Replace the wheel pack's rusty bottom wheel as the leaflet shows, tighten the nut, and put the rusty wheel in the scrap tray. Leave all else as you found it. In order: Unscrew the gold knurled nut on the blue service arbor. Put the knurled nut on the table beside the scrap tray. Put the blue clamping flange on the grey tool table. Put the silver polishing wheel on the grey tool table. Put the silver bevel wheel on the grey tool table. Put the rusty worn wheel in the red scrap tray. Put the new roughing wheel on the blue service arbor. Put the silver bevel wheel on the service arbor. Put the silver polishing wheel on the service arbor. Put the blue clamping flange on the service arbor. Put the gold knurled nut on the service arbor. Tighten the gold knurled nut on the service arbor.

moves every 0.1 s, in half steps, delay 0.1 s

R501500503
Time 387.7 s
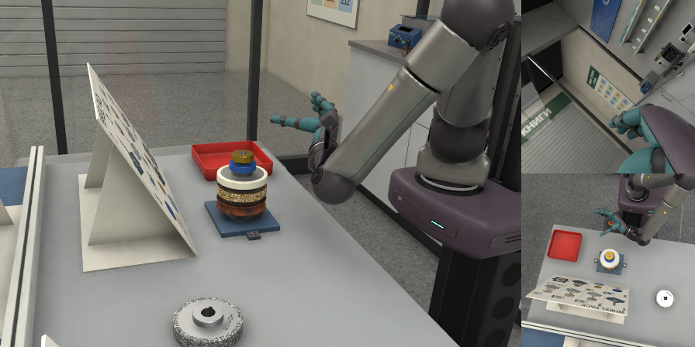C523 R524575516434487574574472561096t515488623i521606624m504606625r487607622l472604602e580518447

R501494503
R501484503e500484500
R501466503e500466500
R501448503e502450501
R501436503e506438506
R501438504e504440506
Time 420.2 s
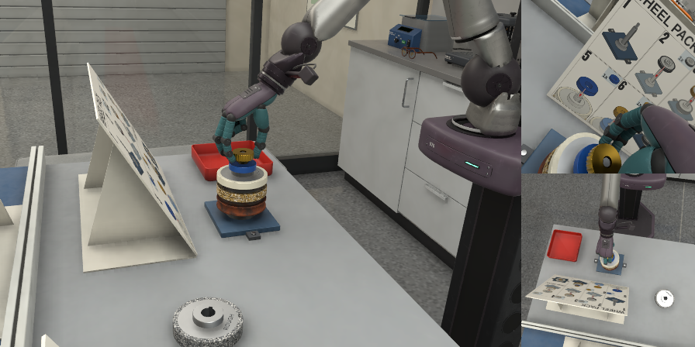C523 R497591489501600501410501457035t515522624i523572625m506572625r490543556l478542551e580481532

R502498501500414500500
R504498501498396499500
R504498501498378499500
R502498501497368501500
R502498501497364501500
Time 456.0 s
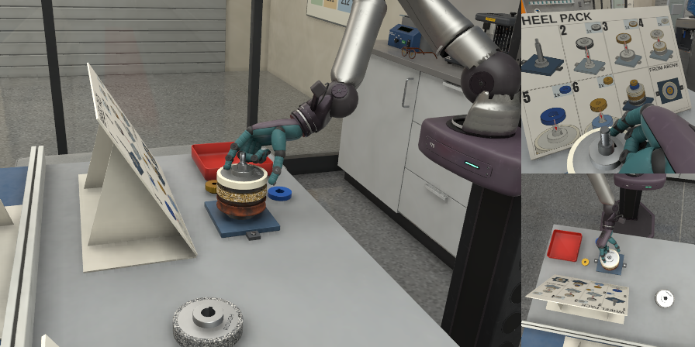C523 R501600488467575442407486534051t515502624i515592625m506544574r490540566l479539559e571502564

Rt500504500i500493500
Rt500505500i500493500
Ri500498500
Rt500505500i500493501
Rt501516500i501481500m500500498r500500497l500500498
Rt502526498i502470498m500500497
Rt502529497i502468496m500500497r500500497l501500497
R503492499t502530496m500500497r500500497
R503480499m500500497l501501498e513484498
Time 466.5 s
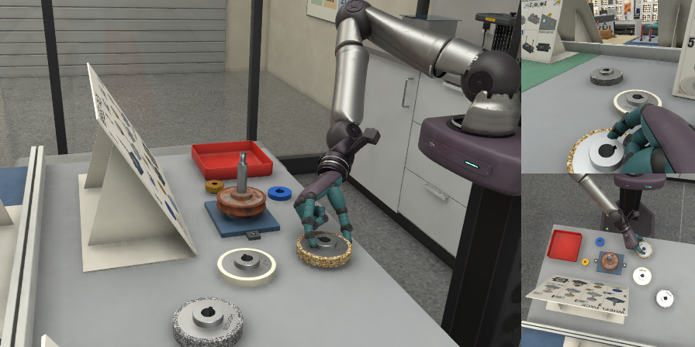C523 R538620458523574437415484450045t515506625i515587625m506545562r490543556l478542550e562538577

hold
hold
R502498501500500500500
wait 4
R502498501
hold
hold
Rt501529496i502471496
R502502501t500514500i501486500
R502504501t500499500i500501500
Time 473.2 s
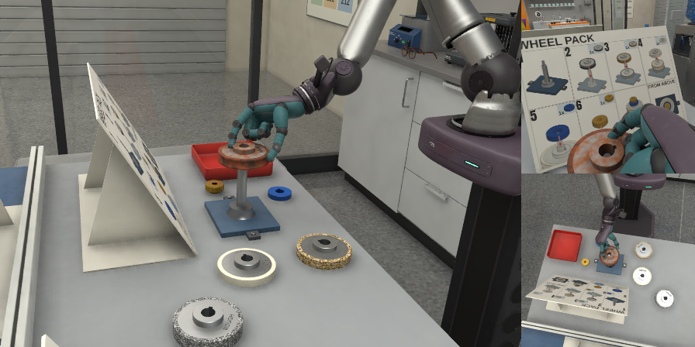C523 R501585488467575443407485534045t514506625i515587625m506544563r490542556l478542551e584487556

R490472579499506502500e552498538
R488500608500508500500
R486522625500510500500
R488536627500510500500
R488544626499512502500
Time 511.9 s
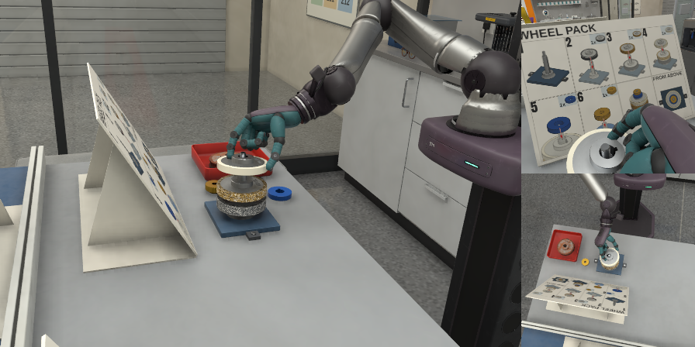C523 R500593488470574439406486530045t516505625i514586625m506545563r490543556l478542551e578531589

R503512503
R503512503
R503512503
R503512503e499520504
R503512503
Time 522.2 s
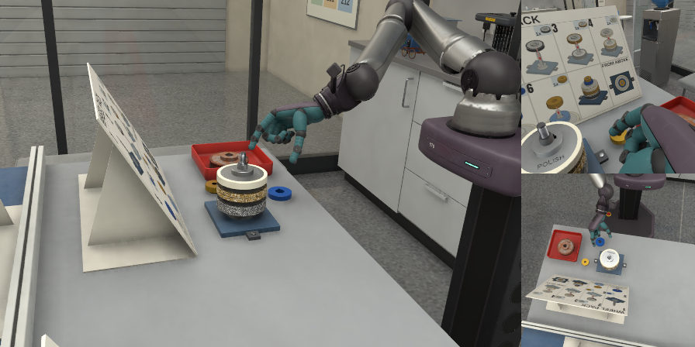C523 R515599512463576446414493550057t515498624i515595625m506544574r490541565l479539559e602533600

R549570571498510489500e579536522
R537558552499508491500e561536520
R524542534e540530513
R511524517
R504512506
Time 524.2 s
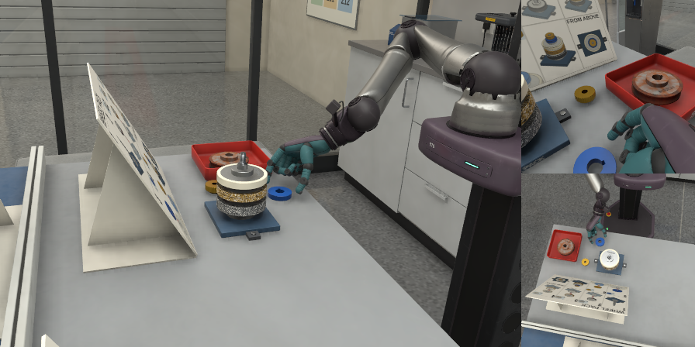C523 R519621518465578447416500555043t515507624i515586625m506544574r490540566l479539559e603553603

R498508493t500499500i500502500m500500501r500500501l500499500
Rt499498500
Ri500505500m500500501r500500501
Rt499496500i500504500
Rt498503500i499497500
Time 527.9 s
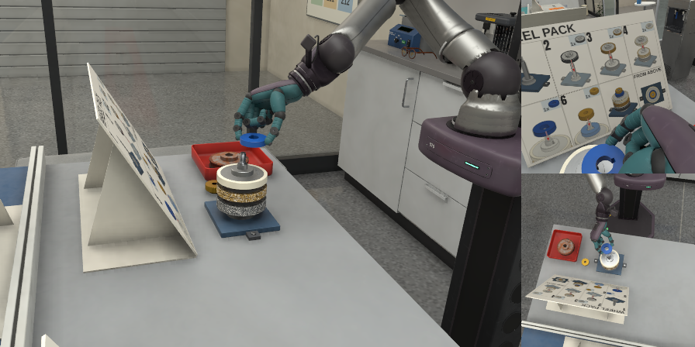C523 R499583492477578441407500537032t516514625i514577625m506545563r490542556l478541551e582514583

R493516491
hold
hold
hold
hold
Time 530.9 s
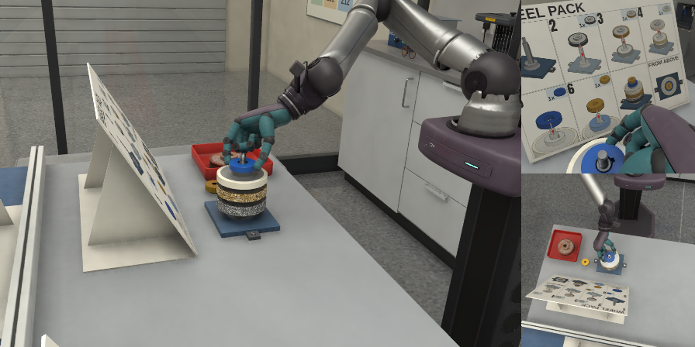C523 R497595489478578441407500536032t517515625i515577625m506545563r490542556l478542551e575524584

R502498501
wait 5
Rt499517497i502483497
Rt500506499i501493499
R503498503t500499500i500501500
R505496504t500497500i500503500
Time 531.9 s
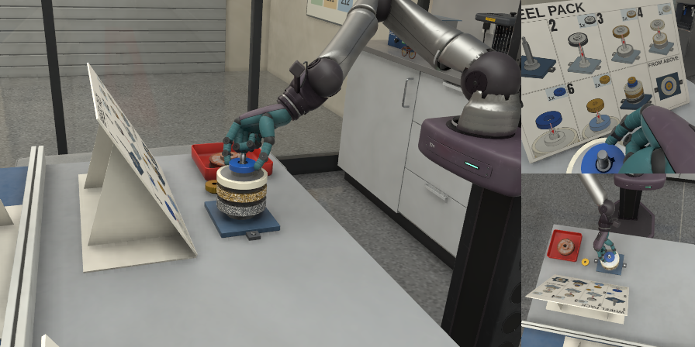C523 R497595489478578441407500536033t516514624i515578625m506545562r490543556l478542551e575524584

R507486511t500496500i500505500
R510472519t499491500i500510500m500499505r500498503l500499501
R516454533502498501500t499493500i500508500m500498507r500498506l501498505
R518444545505496498500t499496500i500504500m500498508r500499505l500498504
R507454556512490496500t499500500m500500506r500500507l501498506e567406480
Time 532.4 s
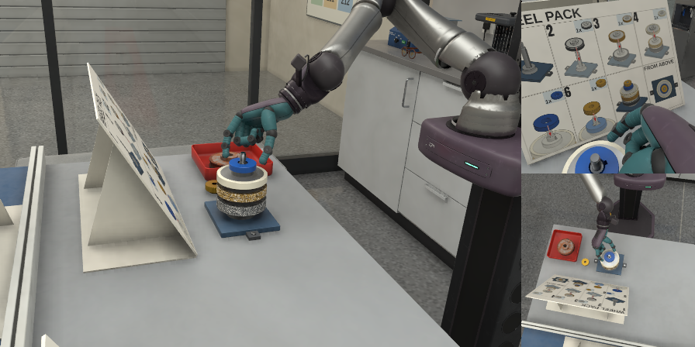C523 R498590493478578442406500535045t516505625i515588625m506543568r490541560l478540554e582516584

R493474561520482492500m500501505e550404461
R478504560527476491500l501500504e520422450
R467520554533474491500r500500502e494448453
R465534545534472493500l500500501e474480467
R465540538536472494500
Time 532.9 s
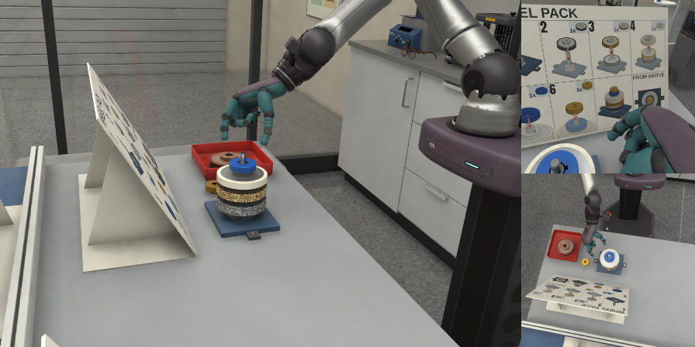C523 R496589506490588454402500522045t515506625i515588625m506544574r490541566l479539559e587501576

R469544533536472494500
R469546531537472497500
R468548529537470499500
R466552528539472499500
R467556526536472500500
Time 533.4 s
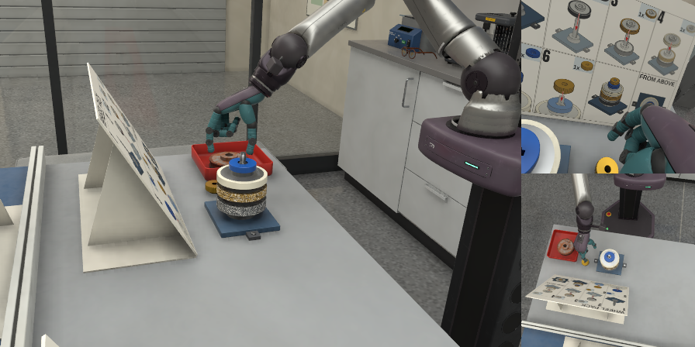C523 R489598513499597476400500503045t515506625i515588625m506544574r490541566l478539559e579506574

R468556524533474502500
R475550521526480503500
R482538515518486502500
R491522507
R497510503506498502500
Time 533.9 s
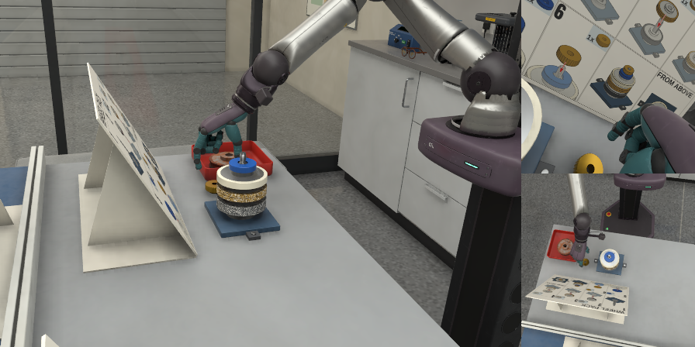C523 R482610519501600498401501485045t515506625i515588625m506544574r490541566l478539559e570512572

hold
hold
hold
hold
Rt500498500i501503500m500500504
Rt500493501i504509501m499505523
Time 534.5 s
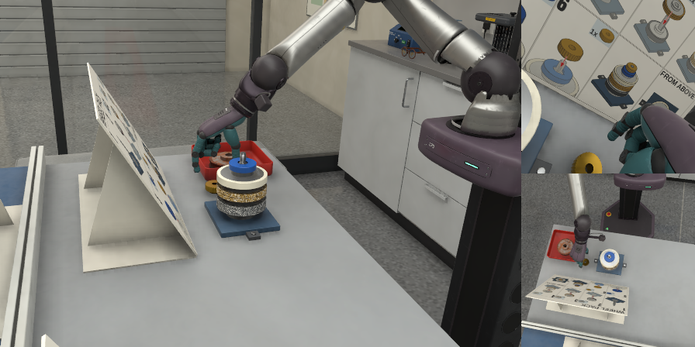C523 R482611520500600500401500484045t515506625i515588625m506544574r490541566l478539559e569512571

Rt500487500i506514500m498528544
Rt500485498i506514498m497552544
Ri505508498m500555527
Rm503538507
hold
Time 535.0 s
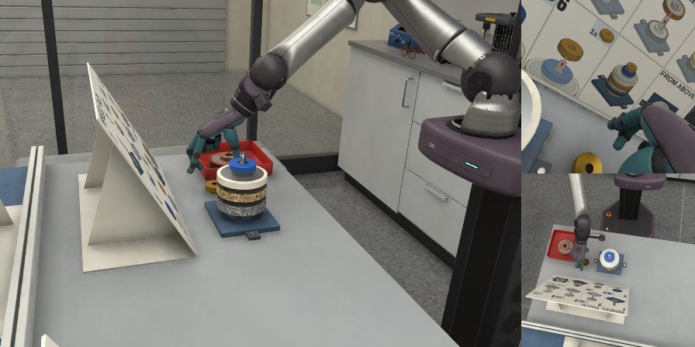C523 R482611520500600500401500484095t515489623i522602625m504596626r490541566l478539559e569512571

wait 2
Rm500501500
hold
R502504501t500517501i501490500m500487500
R502514501m500487500
R500532500t500514500i500491499m500488500
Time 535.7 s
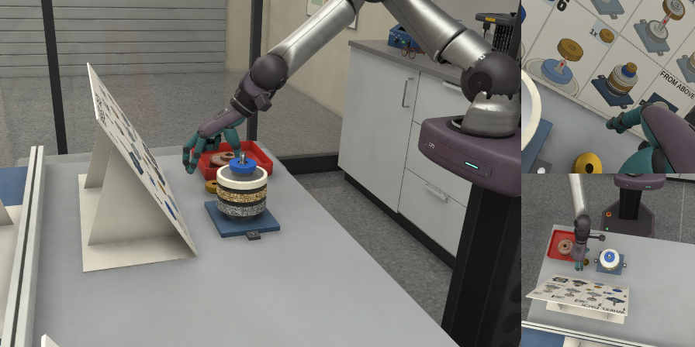C523 R482611520500600500401500484096t515492624i523601626m506604625r490541566l478539559e569512571

R501548498t500506500i500491499m500488500
R499552497t500504500i500501500m500497500e477538504
R501544498t500510500i500497500m500497500r500500499
R503528499t500505500i500495500m500495500r500499500
Ri500496500m500495500
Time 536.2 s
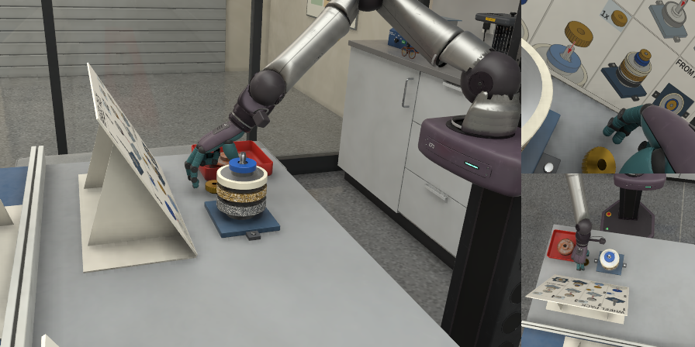C523 R481621520500600500401500484063t515511624i524589625m506588625r490541566l478539559e565519572

Ri500495500m500495500r500500501
Rt500506500r500500499
Rt500499500r500501500
hold
Rt500504500i500495500m500495500r500500501
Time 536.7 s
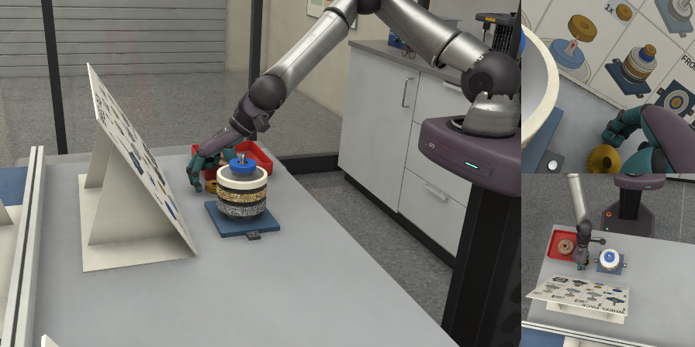C523 R481622520500600500401500484054t515514624i524583625m506582625r490540566l478539559e565519572

Rt500504500
Ri500495500m500495500
Rt500504500i500495500m500495500
Ri500495500m500495500
Ri500495500m500495500
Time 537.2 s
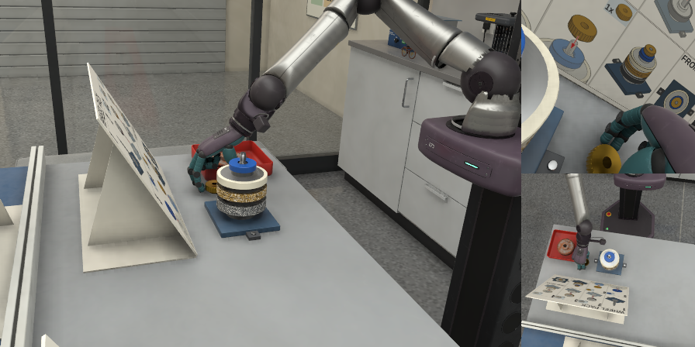C523 R481622520500600500401500484043t515518624i524576625m506575625r490540566l478539559e565519572

Rt500504500i500495500m500495500
Ri500495500m501500500
Ri500498499m500498499r500500499
Rt501514497i499494498m500493497r500500497l501501498
Rt502522494i499490497m499489496
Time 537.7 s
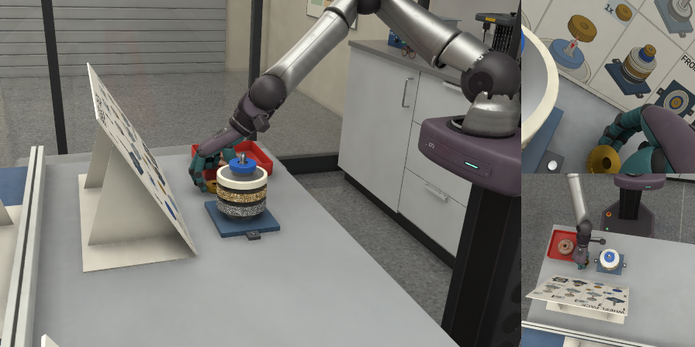C523 R481622520500600500401500484037t515520624i524572625m506572625r490540565l479539559e565519572

Rt501518496i499492499m500492498r500500497l501501497
R500490500i499491499m500491498r500500497
R501478498r500500497l500500498
R505456493500498500500t501517496i499490498m500490497r500500497l500500498
R511428481t502518496r500500497l500500498
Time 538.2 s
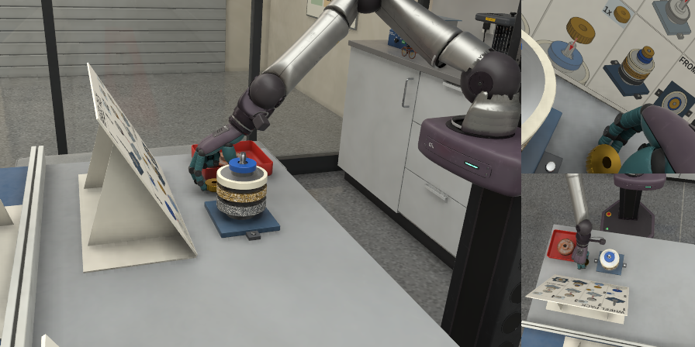C523 R481619519500600500401500484035t515521624i524571626m506572625r490540561l479540555e566517571

R519406466500496500500t502520495i498490497m500489497l500501498e530444488
R524394451t502522494i498488497m500488496r500501497l500501498
R530394441500496500500t502525493i498487497m499487496l500501498
R535396434498494499500l500501498
R539402429r500501499
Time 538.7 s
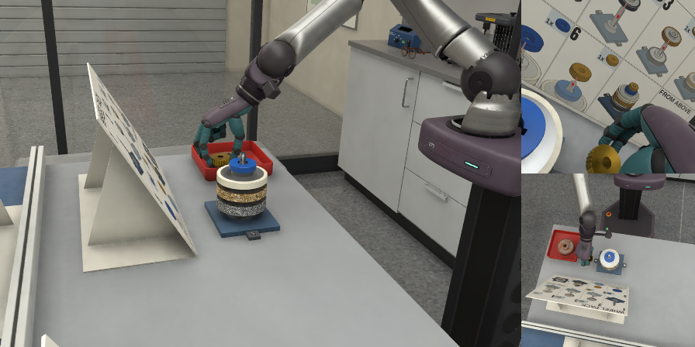C523 R485600511500600500402500482035t515522624i524571625m506571625r490541557l478541552e571506568

R540406425500494500500
R542414420
R543422418500496500500r499501499
R541440428
R533462446
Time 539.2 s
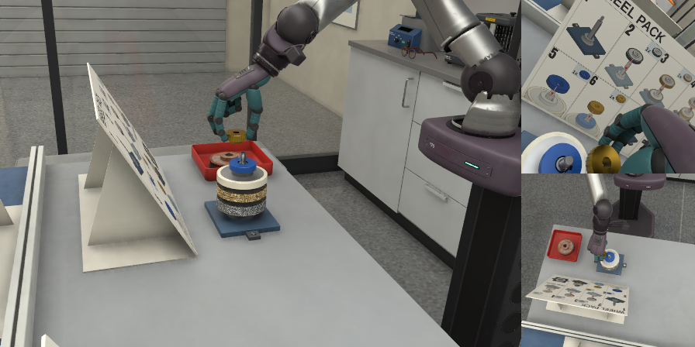C523 R495581493500600500402500478035t515522624i524571625m505571625r490542556l478542551e578493560

R521480467500498500500
hold
hold
hold
R502498501497498503500
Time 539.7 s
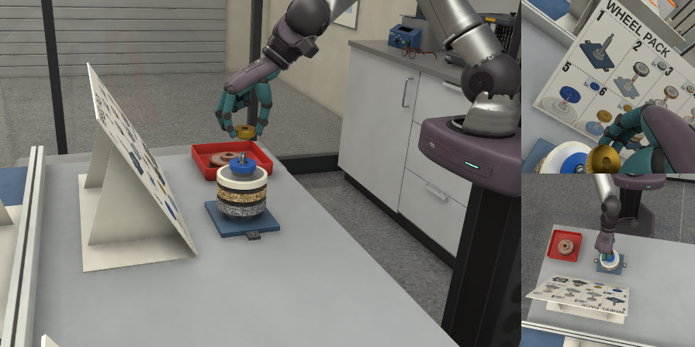C523 R497578489500600500403500477035t515522624i524571625m505571625r490542556l478542551e579492558

R502498501495496509500
R503498503491490518500
R505498504488486527500
R507500505485482535500e535494521
R509502503484478537500e523520547
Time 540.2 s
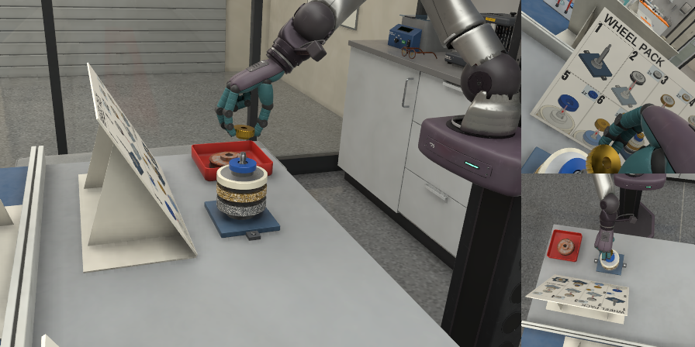C523 R497578489486599493406484471035t515521624i524571625m505571625r490542556l478542551e584490560

R512502502487476536500e508560584
R509502503489474536500e497594607
R507500505494470534500e498604604
R504500501500466530500e504584578
R503502499509464516500
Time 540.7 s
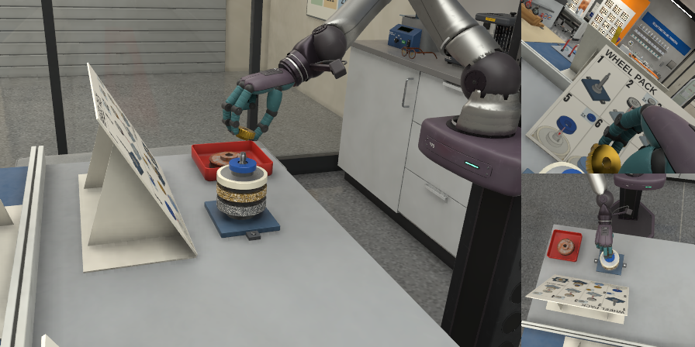C523 R498579489465592481420460455035t515521624i524571625m505571625r490542556l478542551e584506579

R501506498516464502500
R499508497522466487500
R498504495523470477500e508346309
R495494496523474472500
R495490496524476470500
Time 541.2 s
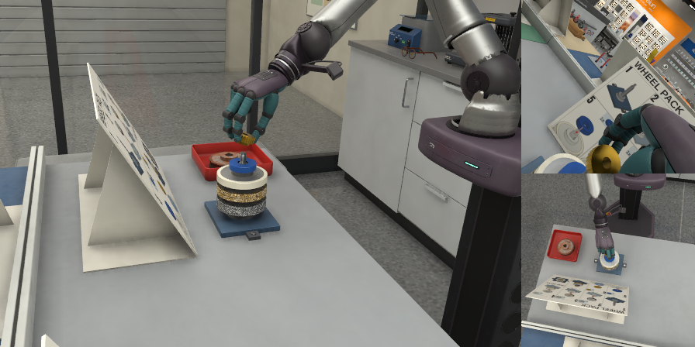C523 R497582488477596487432474431035t515521624i524571625m505571625r490542556l478542551e586485553

R496492499522478470500
R497498501520482469500
R499500504516486474500t501525493m501489496r500501500
R499504502511488481500
R500512500506480489500
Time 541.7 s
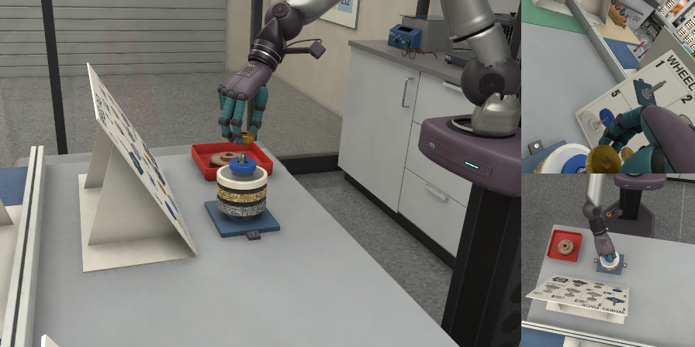C523 R497581489497600498439497421035t515521624i524571625m506571625r490543556l478542551e583479533

R502522501504464495500
R502518501502430501500
R502510501500398500500
R500502500500376500500
R501500503500370500500
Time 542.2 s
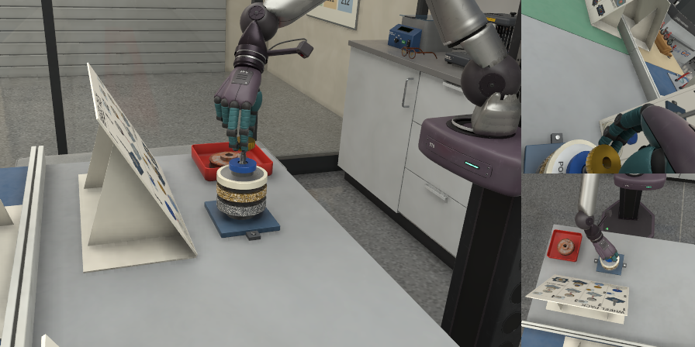C523 R497584488500600500480500402035t515522624i524571625m506571625r490543556l478542551e574486536

R502498501500368500500
R504498501500368500500
R503498499500366500500
R503500499501374498500
R503498499501410498500
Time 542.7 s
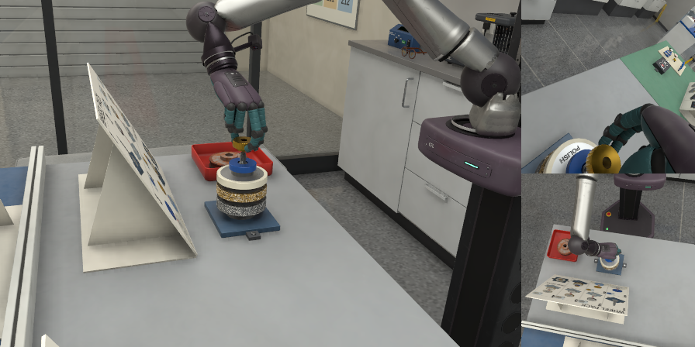C523 R497584489499600500577501436035t514522624i524571625m506571625r490543556l478542551e553506533

hold
hold
hold
hold
hold
hold
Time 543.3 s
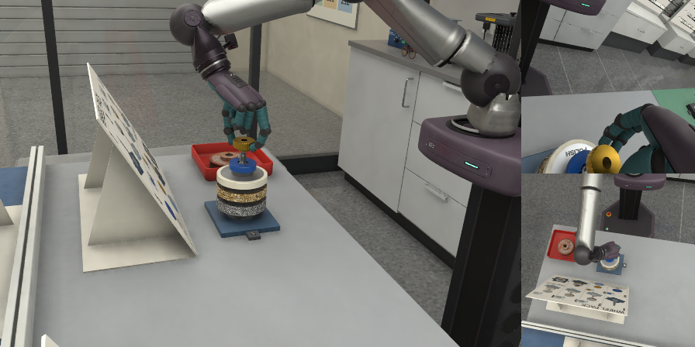C523 R497584489500600500588500452035t514522624i524571625m506571625r490543556l478542551e550509530

hold
R502500501t503525493
R501504503
R501508503
R501510503
R502512501
R502512501
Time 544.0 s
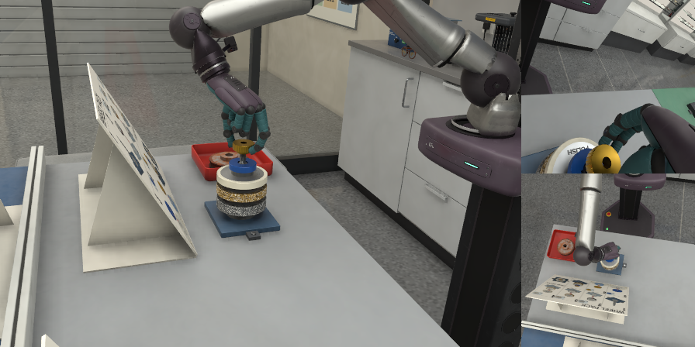C523 R497586489500600500588500452035t515522624i524571625m506571625r490543556l478542551e549510530

R504512501
R504512501
R504512501
R502508501
R502504501
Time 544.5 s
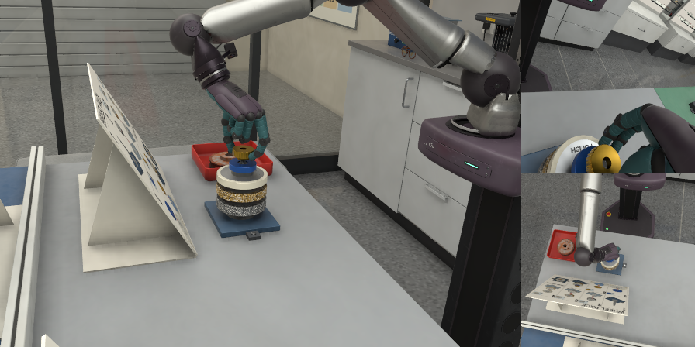C523 R497589489500600500588500452035t515521624i524571625m506571625r490543556l478542551e549511530

hold
hold
R503500499500506500500
R503500499500512500500
R503498499500524500500
R503498499500536500500
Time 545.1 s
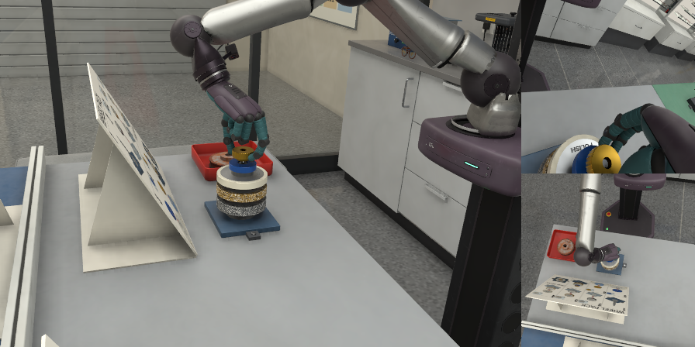C523 R497590489500600500585500447035t515521624i524571625m507571625r490543556l478542551e549511531

R503498499499568502500t504525493
R503500499497598501500
R504498499497620501500
R502498501498626499500e577422528
R502498501500628500500
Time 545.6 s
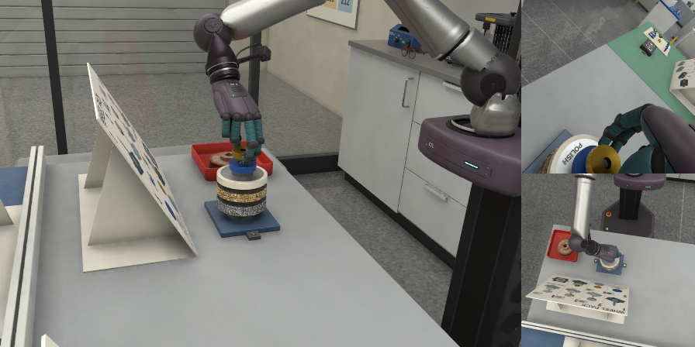C523 R497590489500600500532500405035t516521624i524571625m507571625r490543556l478542551e560499539

R502498501500630500500
R502498501499630502500
R504498501499628502500
R504498501499622502500
R504500501499614502500
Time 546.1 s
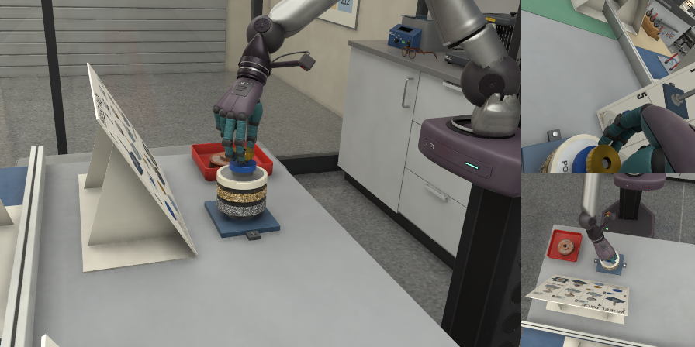C523 R497590489501600500441501419035t515522624i524571625m507571625r490543556l478542551e577483533

R504500501499600502500
R502498501500582500500
R503498499502568501500
R503498499502562501500e528490389
R503498499502560501500
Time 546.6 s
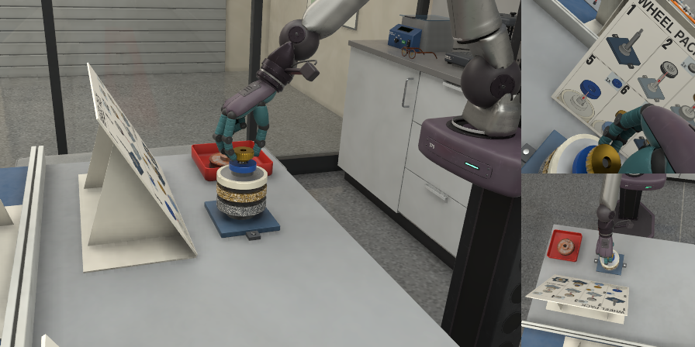C523 R497590489501600500405501470035t516522624i524571625m507572625r490543556l478542551e585477512

R503500499500560500500
R503500499500558500500e532518367
R503498499502558501500e531526369
R503500499502562501500e529536372
R503500499503576499500
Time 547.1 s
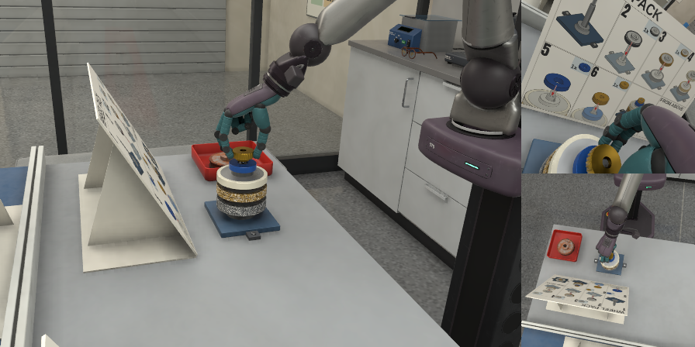C523 R497590489500600499401500514035t515522624i524571625m507572625r490543556l478542551e592480486

R502500501501590498500
R503498499503606499500
R503498499503616499500
R503498499503624499500
R503500499500628500500
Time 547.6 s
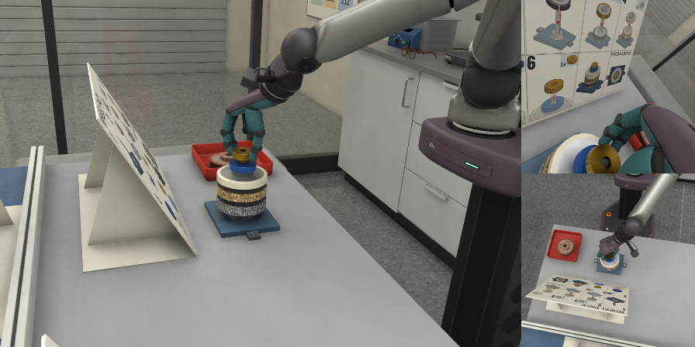C523 R497590489500600499439500580035t516522624i524571626m507572625r490543556l478542551e596502454

R503500499501630498500
R503500499501630498500
R503500499499628497500
R502500501499628497500
R502500501497628497500
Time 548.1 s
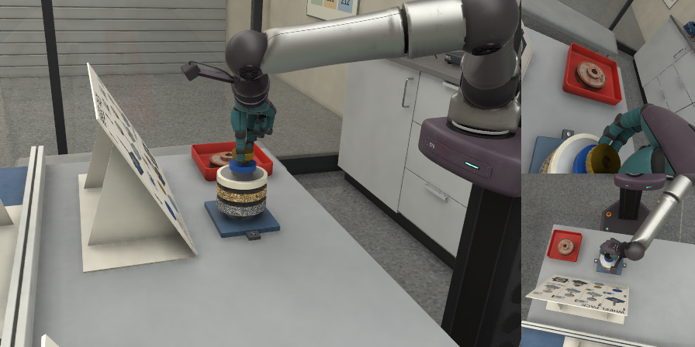C523 R497590489499600500531500595035t516522624i524572626m507572625r490543556l478542551e578522451

R502500501497628497500
R504500501497602497500
R504500501499560497500
hold
hold
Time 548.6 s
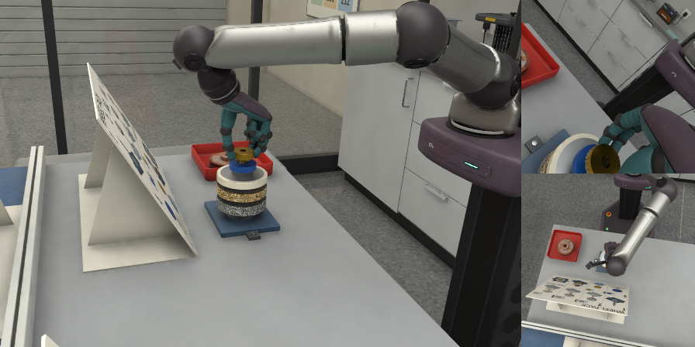C523 R497590489500600501582499557035t517522624i524571626m507571625r490543556l478542551e563527461

hold
R502498501500500500500t500525493i498486496m499489497
hold
hold
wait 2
R504500501497492501500t499514497i499492498m500494498
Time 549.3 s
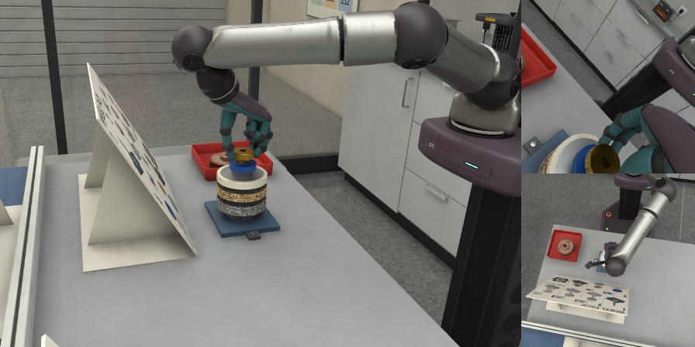C523 R497590489500600501583499556035t517522624i524571625m506571625r490543556l478542551e563528461

R504500501497480501500t500501500i500499500m500499500
R504500501497444501500t500498500i500502500m500502500
R502500501500404500500t499497500i500504500m500504500
R500500500502374501500t499494500i500506500m500507500r500499502l500499501
R499498502502362501500t498495500i500506500r500497503l501498503
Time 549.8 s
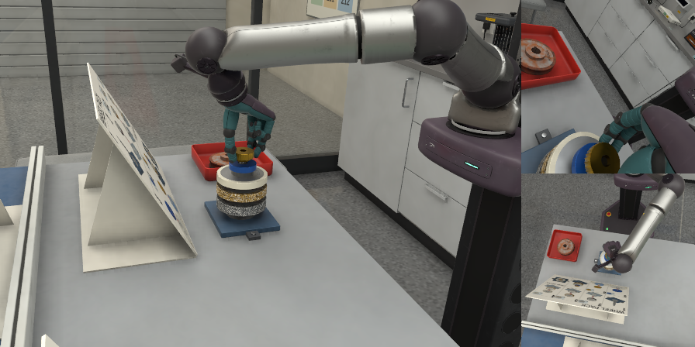C523 R497590488500600499549501587043t517518624i524576625m506575625r490543557l478542551e573523454

R501496503502360501500t498497500i499503500r500497504l501497504e617434460
R502496505502360501500r500499506l501499505
R502496505503360503500i500499500
R502496505503360503500t500501500r500499503l500499503
R503498503503360503500t500501500r500500502l500500502
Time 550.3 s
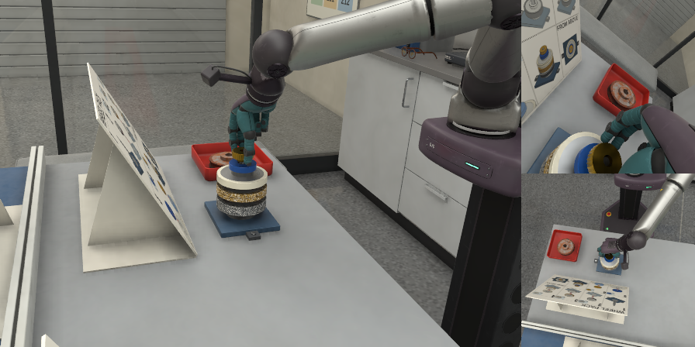C523 R497590489501600499452501587049t515515624i524579625m506579625r490540564l479539557e594505453

R503498503503364503500r500500502l500500502
R503498503501380503500
R501496503501400503500
R502496501501416503500r500500501e473430645
R502496501501424503500
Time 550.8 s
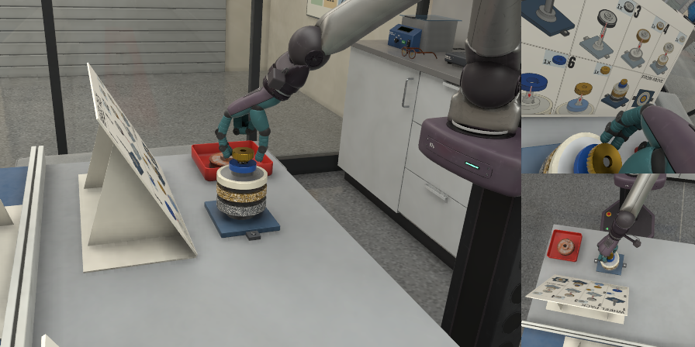C523 R497590489502600500403502522048t515515624i524579625m506579625r490540566l478539559e592482481

R503496503501430503500e468462640
R501494504501436504500
R501494503499438504500e472486630
R501496503499440502500
R501496503499434502500
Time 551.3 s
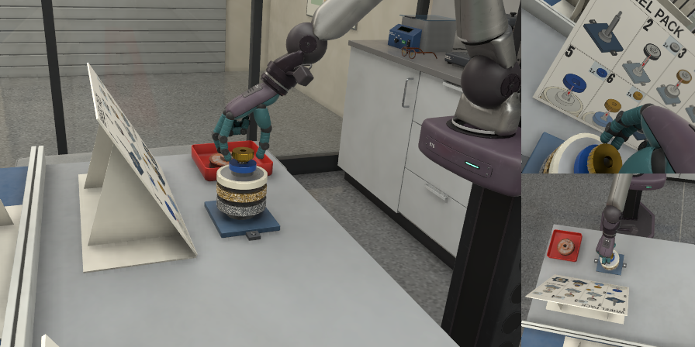C523 R497590489501600500403501475048t515515624i524579625m506579625r490540566l478539559e586477509

R501496503501426503500e468516618
R501496503499418502500
R500496500499406502500
R500498500499388502500
R499498502499372502500
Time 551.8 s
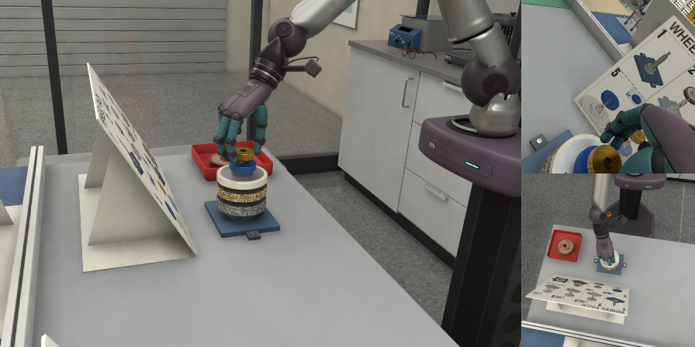C523 R497590488501600501436501423048t515515624i524579625m506579625r490540566l478539559e577483532

R501498503499364502500e421574559
R503500503499360502500
R504500501500360500500
R504502501500360500500
R502502501500362500500
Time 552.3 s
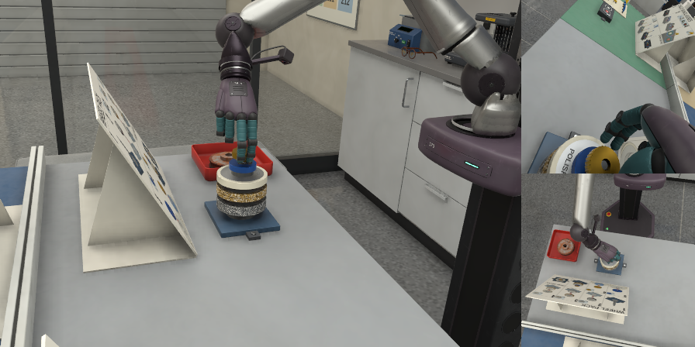C523 R497589489500600500532500405048t515515624i524579625m506579625r490540566l478539559e560499540

R502502501500362500500
R502502501502360501500
R503500499502380501500
R503500499502424501500
hold
